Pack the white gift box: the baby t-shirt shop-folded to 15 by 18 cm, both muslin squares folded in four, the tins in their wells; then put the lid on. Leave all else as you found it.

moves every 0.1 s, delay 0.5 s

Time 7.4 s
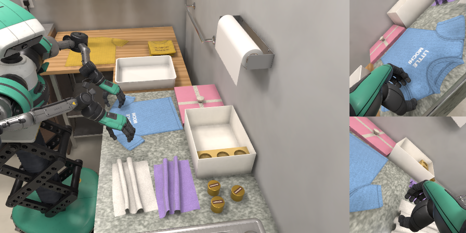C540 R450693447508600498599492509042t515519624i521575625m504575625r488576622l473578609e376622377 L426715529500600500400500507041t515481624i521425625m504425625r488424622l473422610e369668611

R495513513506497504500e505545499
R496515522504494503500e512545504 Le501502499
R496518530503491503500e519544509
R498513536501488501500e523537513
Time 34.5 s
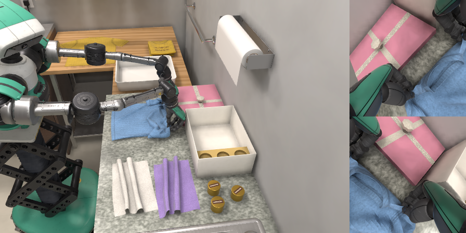C540 R498716490461591487587541528000t515540624i521551626m504547626r488547622l473549609e421658451 L491717537459591501409459503000t515464625i522451625m505454625r488453622l472451609e407658554

R501499500501500497500 L501499501500500497500t506452472
R501498499503500493500t501515494i498491496m500498497r500503500l499504500 L500499501500500493500t505461479i497519490m500507495r499497500l500496501
R500498499504501489500t500501498i499504499m500508499r500507499l499508501 L499500501499500489500t501484493i499501498m499493499r500492500l499490501
R499499499505501486500t500489500i499515501m500515500r499518500l499518500e500505453 L499499500499500486500t500506499i499485501m500484501r499482500l499484501e488504548
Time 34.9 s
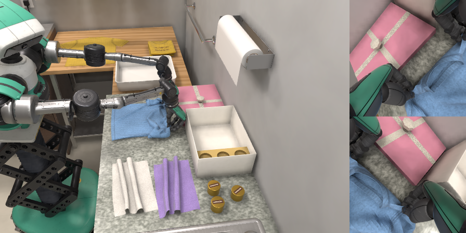C540 R498716491460591487586542528000t516540624i522551626m505548626r488547622l473549609e420658453 L491716537458591502409458503000t515464625i522451625m505454625r488453622l472451609e407657552

R499499500505500485500t500485501i499515500m500518501r500515500l500516500 L499499501499500484500t500512499i499483500m501480501r500485500l500483500
R499498500506500486500t500486501i499513499m500514500r500509500 L499499500499500484500t500516500i499483499m502483500r501491499l501489499
R500498500506500486500t500493501i500505499m500506500r501506500l501506499 L500499500499500484500t500510501i500492500m501492500r501494500l501494499
R501498499505500486500t500498500r500504500 L501498500499500485500t500503500i500498500m500498500
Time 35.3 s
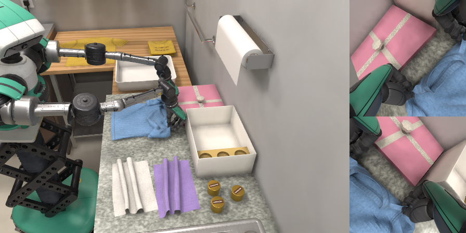C540 R498716491465593488588537529000t516540624i522551626m504548626r488548622l473549609e421659446 L492716537462593502407462503000t515463625i522451625m504454625r487452622l472451609e406659560

R501498500504500488500 L500497500499500488500t500499500i500502500
R501497500503500491500t500501500i500499500 L500498500499501491500i500502500
hold
R500500500501500499500
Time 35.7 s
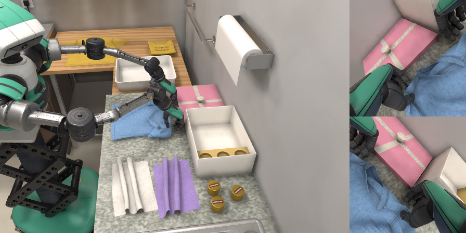C540 R499716491483598494594518530020t515530624i521565626m504564626r487563622l472566610e421661428 L493716537482598501402482503017t515469624i521436626m504437625r487436622l471434610e401661578

R500500500
hold
hold
hold
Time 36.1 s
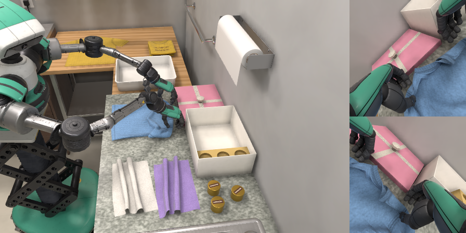C540 R500715491504600501595496530027t515526624i521568625m504567626r487568622l473570609e418663419 L494715537504600500400504504026t515474624i521432625m504432625r488432622l472430609e396662585

L500499500
L500498500
L500499500500500499500
hold
L499500500
hold
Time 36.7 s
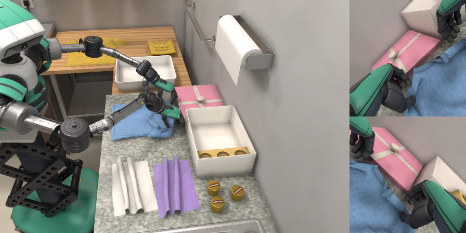C540 R500715491505600502595495530026t515526624i521567625m504567626r487568622l473570609e418663418 L494715537504600500400504504026t515474624i521433626m504432625r488432622l472430609e396662586

hold
R500495500500499499500 L500495500
R500490500 L500490501
R501483499500499499500 L501483501500501498500
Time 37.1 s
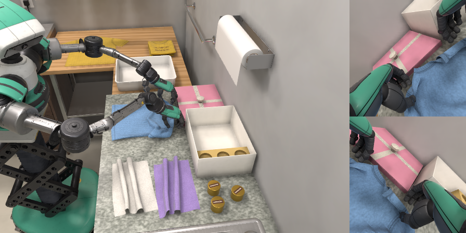C540 R500715491505600502595495530026t515526624i521567625m504567626r487568622l473570609e418663418 L494715537505600500400505504026t515474624i521433626m504432625r488432622l472430609e396662586

R501478498501499498500 L500478501500502498500e498489505
R500474497501498498500 L500475503500502498500
R499473496500497499500 L498473504500502499500
R494475493500498499500e498488489 L492474505500502500500
R488475491500498499500e495488483 L486475506500503500500
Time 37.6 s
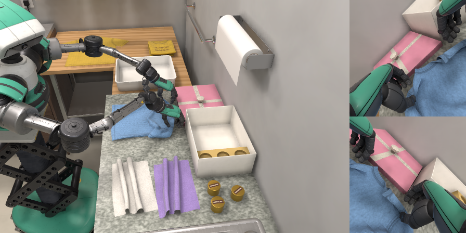C540 R501714491505600502595494531026t515526624i521567625m504567626r487568622l473570609e418663418 L494714537505600500400505504026t515474624i521433626m504432625r488432622l472430609e396662586

R480477486500497500500e491490476 L477478508500503500500
R473479484500497501500 L470479508
R471486483500498501500 L468485508500502500500
R472491483500498501500 L468491508500503501500
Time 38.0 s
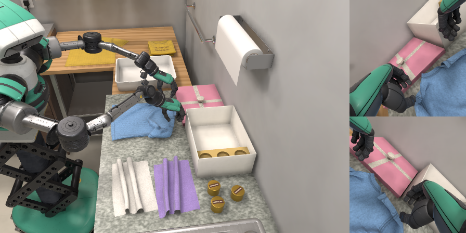C540 R501703490508600503594492534026t515526624i521567625m504567626r487568622l473570609e418659416 L494703539508600500401508507026t515474624i521433626m504432625r488432622l472430609e395657589

R473495484500497501500 L469496508500503502500e479496520
R473497485499497502500 L470497508500503502500e479496518
R473498484499497502500 L470498508500503502500e480497516
R473498484499497503500 L469498508500503503500
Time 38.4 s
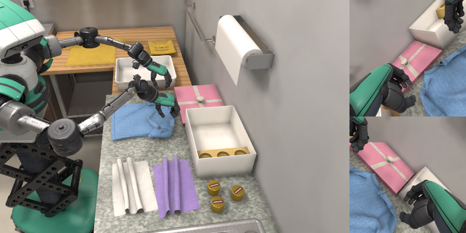C540 R495694485509600503593491537026t515526624i521567625m504567626r487568622l473570609e414655406 L487694541509600500401509510026t515474624i521433626m504432625r488432622l472430609e389654597

R472500484498497504500 L469499508500503504500
R474499484498497503500 L471499508500503504500
R476499486499498503500 L473500507501502504500
R479499488499498504500 L476500505501502504500
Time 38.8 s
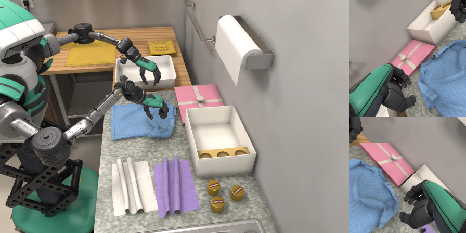C540 R482691478508600503591491540026t515526624i521567625m504567626r487568622l473570609e407654395 L473690545508600499401508514026t515474624i521433626m504432625r488432622l472430609e380653606

R485500491 L483499504
R491500494499499502500 L490500503500501502500
R495500498 L495500502
hold
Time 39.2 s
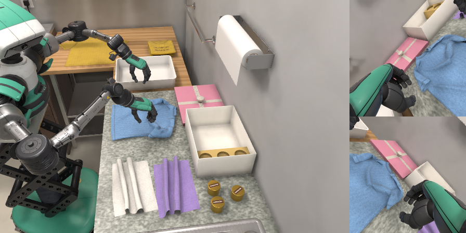C540 R469690470504600501589496545026t515526624i521567625m504567626r487568622l473570609e400654387 L458690549504600499402504519026t515474624i521433626m504432625r488432622l472430609e371652612

R500500500
hold
R499500500 L499500499
R495502503 L496502496
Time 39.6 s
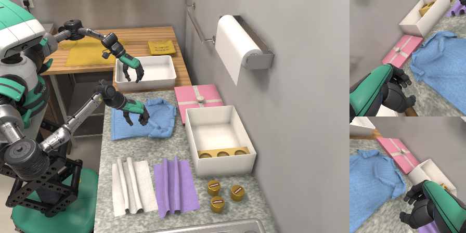C540 R462690466500600500589499546026t515526624i521567625m504567626r487568622l473570609e395653383 L450690550501600500402501521026t515474624i521433626m504432625r488432622l472430609e365652615

R490505506500500499500e497498497 L491505492
R484510509 L486510488500500499500
R480513512501500499500 L482514484499500498500
R479517514501500499500 L480518482
R480520514501500499500 L482519483500500499500
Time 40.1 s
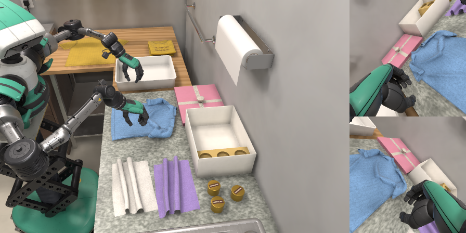C540 R461690466500600500588500547026t515526624i521567625m504567626r487568622l473570609e395653382 L450690551500600500402500521026t515474624i521433626m504432625r488432622l472430609e365652615

R481522513 L484521484500500499500
R483522512501500499500 L486521484
R486523511 L488523486e504506498
R488524510 L490524487e505505498
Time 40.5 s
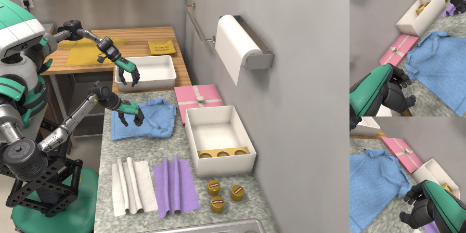C540 R455694470501600501588499547026t515526624i521567625m504567626r487568622l473570609e394654382 L444694546501600500402501521026t515474624i521433626m504432625r488432622l472430609e364653616

R490525509 L492524489e505509497
R492525508 L494523491e504511497
R494520505 L496519494e503509497
R496515503 L498513496e502506498
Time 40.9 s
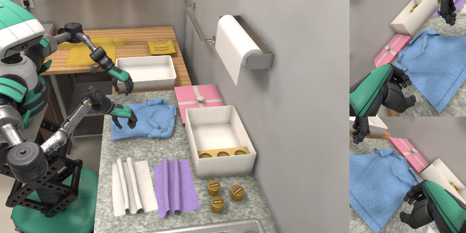C540 R447703476503600502588497546026t515526624i521567625m504567626r487568622l473570609e395657382 L437703538503600499402503521026t515474624i521433626m504432625r488432622l472430609e364656615

L499507498e501503499
R500502500
hold
hold
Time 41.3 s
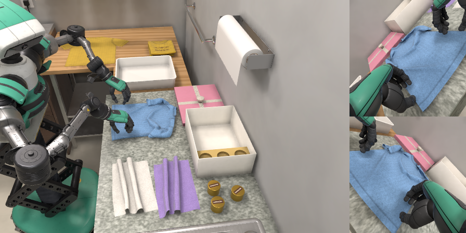C540 R443714480503600502588496547026t515526624i521567625m504567626r487568622l473570609e396662384 L434713534503600499402503521026t515474624i521433626m504432625r488432622l472430609e366660614

R500503500 L500503500
R500506500 L500506500
hold
hold
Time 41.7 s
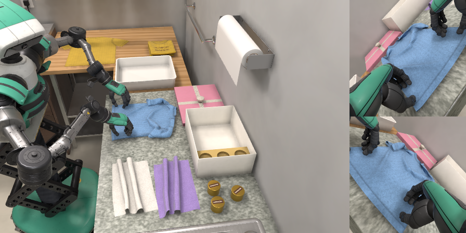C540 R442718480503600502588496546026t515526624i521567625m504567626r487568622l473570609e397663385 L433717533503600499402503521026t515474624i521433626m504432625r488432622l472430609e367662613

Lt500501501
R500502500
hold
R498502501 L498502501
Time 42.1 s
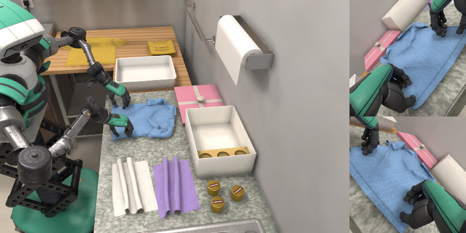C540 R442719480503600502588496546026t515526624i521567625m504567626r487568622l473570609e397664385 L433719532503600499402503521025t515473624i521433626m504432625r488432622l472430609e367662613

R496502501 L496502501
R492502502t500499500 L494502502
R490502502 L492502503
R488502503t501497501 L490502503t500503500
R488502503 L490502503t499504500
R488502503t501496501 L490502503i501500500
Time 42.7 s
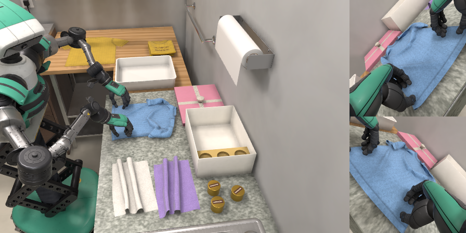C540 R441719481503600502588496546025t514527624i521567625m504567626r487568622l473570609e397664385 L433718533503600499402503521024t515472624i521433626m504432625r488432622l472430609e367662613

R488502502 L490501504
R488502502t501495501 L490501503500500500500t500504501
R489502503 L491501503
R491502502t502495501 L492501502
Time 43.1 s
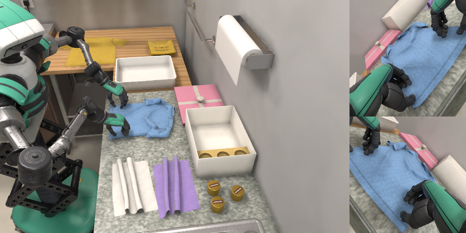C540 R437719482503600502588496546024t514528624i521567625m504567626r487568622l473570609e396664385 L429718533503600499402503521024t515472624i521433626m504432625r488432622l472430609e364662614

R493502501e502498501 L494502502
Li499500500
hold
hold
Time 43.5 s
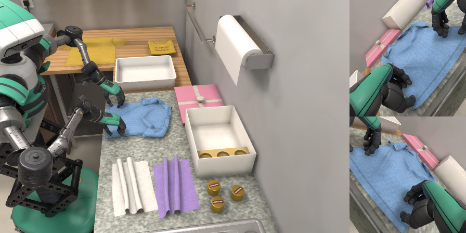C540 R432719483503600502588496547025t514527624i521567625m504567626r487568622l473570609e396665385 L426718535503600499402503521026t514474624i522433626m504432625r488432622l472430609e361662616

Lt501503501
hold
Rt501495501i500501500m500501500r500501500l500501500 Lt501505501i500498500m500499500r500499500l500498500
R500499500t501489500i500507500m500507500r500507500l500507500 L500498500t501511501i500493500m500493500r500493500l500493500
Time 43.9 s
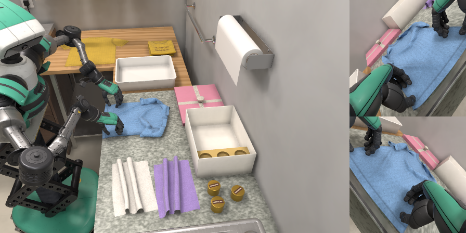C540 R430719483503600502588496546026t515526624i521567625m504567626r487568622l473570609e397665386 L424719535503600500402503521026t515473624i521433626m504432625r488432622l472430609e359662617

R501493500t501483500i500511500m500510500r500510500l500509500 L501493501t501514500i500492500r500493500l500492500
R504486499500502500500t501484499i500509500l500508500 L503487501500499500500t500512500m500494500
R507480498500504500500t500495500 L505481502500498500500t499502499
R514478498500505500500t499503500 L510481503500498500500t499497500e504490500
R521480498500507500500t499506500 L515485505500497500500t500495500
R528482498500509500500 L520489506500496500500
R534484497500511500500 L525491506500495500500
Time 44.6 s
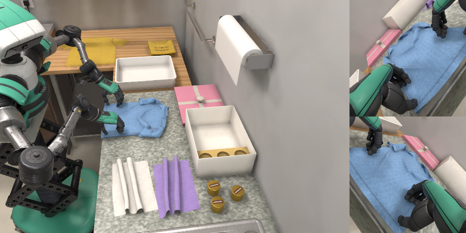C540 R431717483503600502589496546046t516514625i521575625m504575626r487576622l472577609e397664386 L424717536503600499402503521043t516484625i521426626m504426625r488426622l472423609e359661617

R538486498500512500500 L528492506500495500500
R540490498500512500500 L529494507500495500500
R540493499499512499500e514496516 L528495506500496499500
R539495500500511499500e514496517 L527497505500496499500
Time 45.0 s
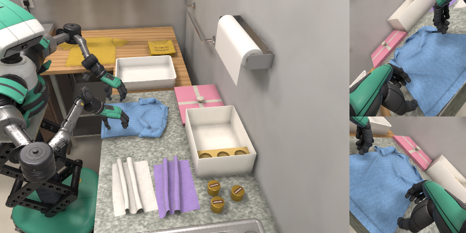C540 R438708482503600502593497538048t515514624i521578625m504577626r487578622l472580609e399661387 L429709537503600499401503517043t515483625i521425626m504425625r488425622l472422609e361658617

R538498500500511500500e513499518 L526499505500496499500
R537501500500511500500e513501519 L524502505500497500500
R536502501500511499500e512501520 L523502504500497500500
R535505502500510499500e512502521 L522504504500497500500
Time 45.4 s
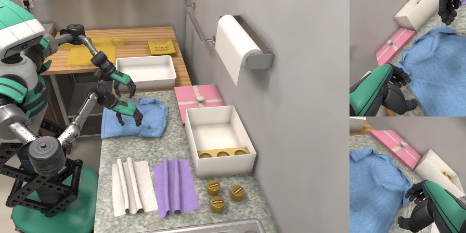C540 R452704481503600501597497523047t515515624i521578625m504577626r487578622l472580609e404660392 L440707540503600500401503510042t515482625i521425626m504425625r488425622l472422609e366658614

R533505502500509499500 L521504504500498499500
R529507502500508499500 L518506503500498499500
R522506502500507499500 L514504502
R515504501500505499500 L509503501
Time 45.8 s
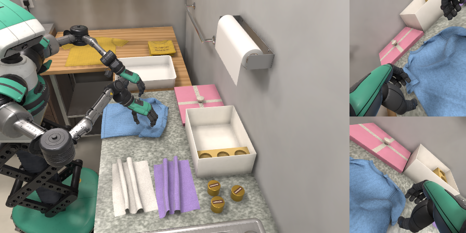C540 R471703481503600500600497504047t515515624i521578625m504577626r487578622l472580609e410659400 L452706542503600500400503504042t515482625i521425626m504425625r488425622l472422609e372658611

R508502500 L504501501501499500500
L501500500
L500500500500500499500
hold
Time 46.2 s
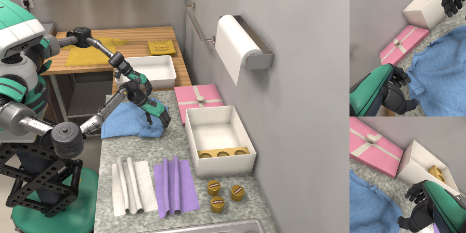C540 R485705482503600500600497491047t515515624i521578625m504577626r487578622l472580609e415660409 L461708543503600499400503501042t515482625i521425626m504425625r488425622l472422609e377659608

hold
R499503500 L499501499
R499507500 L499504499e500499500
R499511500 L499507499e501499499
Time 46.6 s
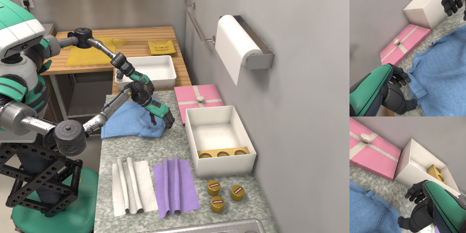C540 R488706482503600500599497488047t515515624i521578625m504577626r487578622l472580609e416661412 L463709544503600500400503500042t515482625i521425626m504425625r488425622l472422609e378660607

R499513500 L499508499
R499514500 L499510499
R499514501 L499510500
R499514501 L499509500
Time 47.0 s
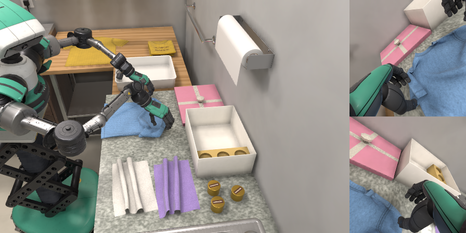C540 R488706482504600500599496488047t515515624i521578625m504577626r487578622l472580609e416661412 L463709544504600500400504500042t515482625i521425626m504425625r488425622l472422609e378660607

R498514500 L499509500
R498512500 L499507499
R499508500 L499505499
R500503500 L500503500
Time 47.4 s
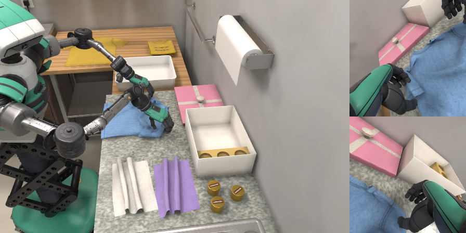C540 R488713482504600500599496488047t515515624i521578625m504577626r487578622l472580609e416663412 L462714543504600500400504500042t515482625i521425626m504425625r488425622l472422609e378660607

hold
hold
hold
hold
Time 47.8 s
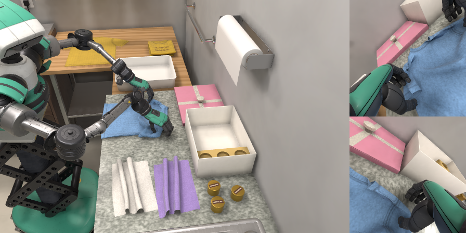C540 R487718483504600500599496488047t515516624i521578625m504577626r487578622l472580609e415666412 L462717543504600500400504500042t515482625i521425626m504425625r488425622l472422609e378662606

L500501500i501500500
hold
L500501500
Li500501500
Rt499501501
hold
Rt500505500i500495500m500495500r500495500l500494500 Lt500494500i500505500m500505500r500505500l500506500
R500502500t500506500
Rt500506499i500495500m500494499r500495500l500494500 Lt500494500i500505500m500505500r500505500l500506500
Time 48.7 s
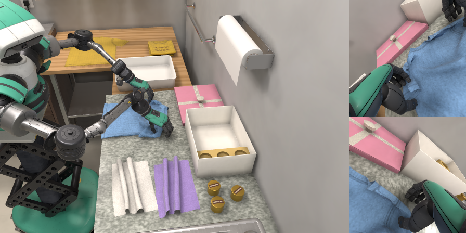C540 R487719483504600500599496488047t515516625i521578625m504577626r487578622l472580609e415666413 L462718543504600500400504500042t515482625i521425625m504425625r488425622l472422609e378662606

Rt500505500i500495500m500494500r500495500l500494500 Lt500495500i500506500m500505500r500505500l500505500
Rt500505500i500496500m500495500r500495500l500494500 Lt500495500m500505500r500505500l500505500
Ri500496500m500495500r500495500l500495500 Lt499495500i500506500m500505500r500505500l500505500
Rt500505500i500495500m500495500r500495500l500495500 Lt499494500i500506500m500505500r500506500l501505500
Rt500506500m500495500r500495500l500495500 Lt500494500i500506500m500505500r500505500l501505500
Ri500495500m500495500r500495500l500495500 Lt500494499i500507499m500505500r500506500l500505500
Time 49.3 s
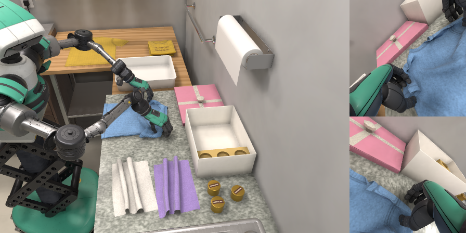C540 R487719483503600500599497488036t515521624i521572625m504572625r487573622l472573609e415666413 L462718543504600500400504500031t516476625i521429626m504430625r488430622l472429609e378662606

Rt501506500i500495500m500495500r500495500l500495500 Lt500494499i500507499m500505500r500506500l500504500
Rt501506500i500495500m500495500r500495500l500495500 Lt500494500i500506500m500505500r500506500l500504500
Rt500506500i500495500m500495500r500495500l500495500 Lt500496500i500505500m500505500r500506500l500505500
Rt500506500i500495500m500495500r500494500l500495500 Lt500495500i500506500m500505500r500506500
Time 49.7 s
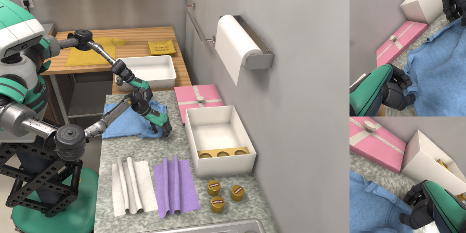C540 R487719483503600500599497488026t515524625i521567625m504565625r487566622l472566609e415666413 L462718543504600500400504500019t515470625i521435626m504436625r488437622l472435609e378662606

Rt500506500i500495500m500495500r500494500l501495500 Lt500494500i500507500m500505500r500506500l500505500
Rt500506500i500495500m500495500r500494500l501495500 Li500507499m500505500r500506500l500505500
Rt500507500i500495500m500494500r500494500l500495500 Lt500492499i499504499m500506500l500505500
Rt500507500i500494500m500494500r500494500l500495500 Lt500496498m500506499l500505500
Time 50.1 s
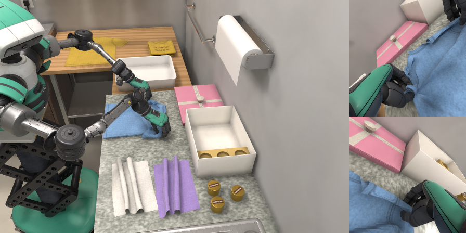C540 R487719483504600500599496488014t515531625i521561625m504559625r487560622l472560609e415666413 L462718543504600500400504500007t515464625i521442626m504442625r488444622l473440609e378662606

Rt500508499i500494499m500494499r500495500l500496500 Lt500487496i499509497m500504498
Rt500504499i500493498m500495499 Lt503470487i498519493m501508495
Rt502521492i499488495m501493496 Lt506456476i498527488m502511493
Rt504538481i498480491m501489493 Lt507452471i498530485m502513492
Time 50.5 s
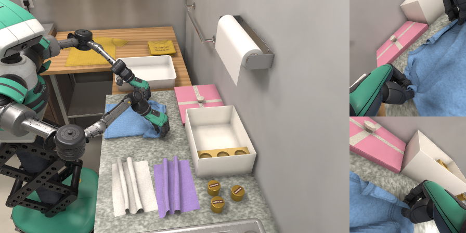C540 R487719483504600500599496488002t515537625i521555626m504553626r487553622l473554609e415666413 L462717543504600500400504500002t515463626i522445627m504447626r488451622l472447609e378662606

Rt507549470i497474486m502485491
hold
Rm503487492 Lt506453471i497530485
Ri498473486 Lm503510495
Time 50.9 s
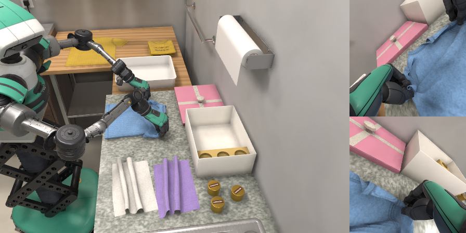C540 R487718483504600500599496488000t515537626i522552626m504550627r487547622l472549609e415666413 L462717543504600500400504500000t515461625i518445627m504449626r488453622l472451609e378662606

hold
Rm501486492
Lt506453471i496531484m503510494
hold
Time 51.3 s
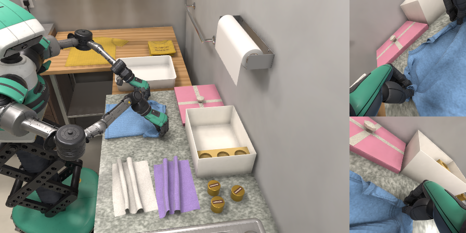C540 R487719483504600500599496488000t515541625i521552626m502549626r487547622l472549609e415666413 L462717543504600500400504500000t516459625i522445627m502452624r488453622l472451609e378662606

R500500500
R501499500 L500500501500501501500
R502497499500499500500 L501499502500503501500
R502494499500498500500e501494498 L501497503500504500500
R502491499500498500500 L501494504500505500500
R502490499500498500500 L501493504500506500500
R503490499500497500500 L502492504500506499500
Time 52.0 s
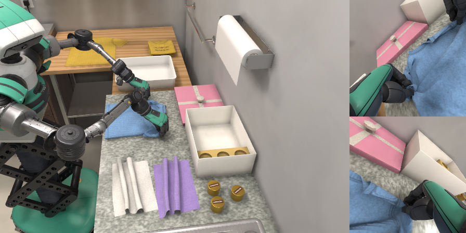C540 R487719483504600500599496488000t515541625i521553626m504549626r487547622l472549609e415666413 L462717543504600500400504501000t517459625i522445627m502453624r488453622l472451609e378662606

R503490499500497500500 L501492504500506500500
R502490499500498500500 L501492504500506500500
R502491499500498500500 L501493504500506500500
R502491499500497500500 L501494504500506500500
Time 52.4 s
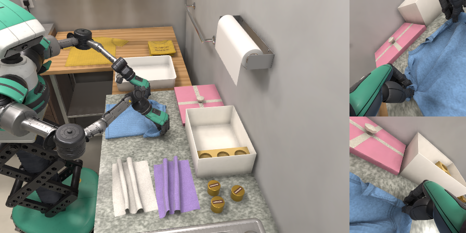C540 R488716482503600500599497490000t515541625i521553626m504549626r487547622l472549609e416664412 L462716544503600500400503507000t517458625i522445627m502453624r488453622l472451609e377662607

R503490499500497500500 L501493505500506500500
R503490499500498500500 L501493505500506500500
R502491499500498500500 L501493504500506500500
R502493499500498500500 L501494503500505500500
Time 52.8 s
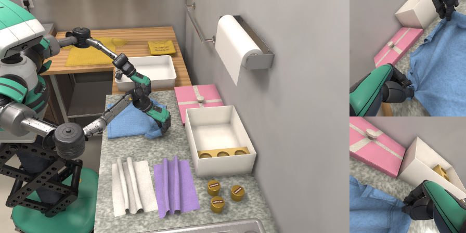C540 R489712482503600500600497494000t515541625i521553626m504549626r487547622l472549609e416663411 L463713546503600500401503516000t517458625i523445627m502453624r488453622l472451609e375660609

R501495499 L501496502500503500500
R501497499500499500500
hold
hold
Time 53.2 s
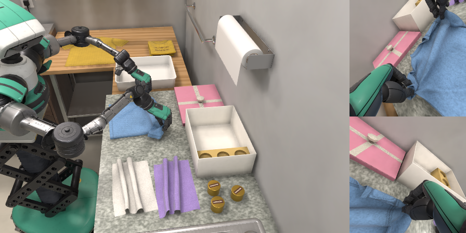C540 R490708482503600500600497497000t515541625i521553626m504549626r487547622l472549609e416661411 L464710548503600499403503524000t517458625i523445627m502453624r488453622l472451609e374659610

hold
hold
hold
hold
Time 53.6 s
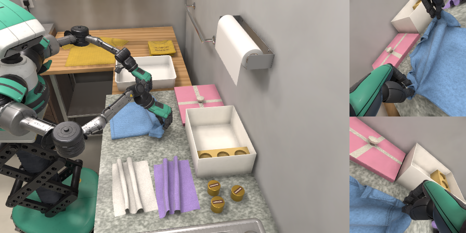C540 R491706481503600500600497500000t515541625i521553626m504549626r487547622l472549609e416661410 L464709549503600499404503529000t517458625i523444627m502453624r488453622l472451609e373658610

R500499500499500500500
R500499499498499500500
R500498499496499499500 L500499499500501500500
R500498499495498499500
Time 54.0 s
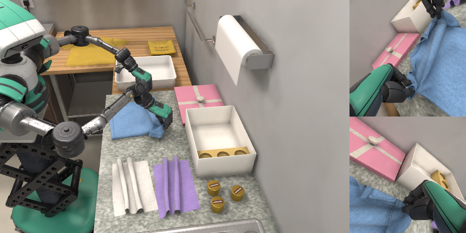C540 R491706481503600500600497500000t515541625i521553626m504549626r487547622l472549609e416661410 L464709549503600499404503529000t517458625i523444627m502453624r488453622l472451609e373658610

R500497499494497499500 L500499499e502496499
R500497498493498500500 L500499498
R500497499493498500500 L500498498500501500500
R499498499492497499500 L500499498500502500500
R499498499492496499500 L500499499500502500500
